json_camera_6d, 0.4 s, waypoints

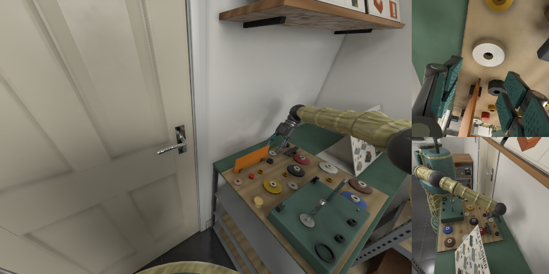R 395 62 801, -47 85 24, 50 48 -72, 56. Camera 562, 0 -83 -56
{"arm": {"position": [0.395, 0.062, 0.801], "rotation": [0.727, 0.221, 0.650, 0.497, 0.483, -0.721], "gripper": 0.056}}

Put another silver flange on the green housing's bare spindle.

{"arm": {"position": [0.395, 0.081, 0.813], "rotation": [0.728, 0.213, 0.651, 0.497, 0.490, -0.716], "gripper": 0.055}}
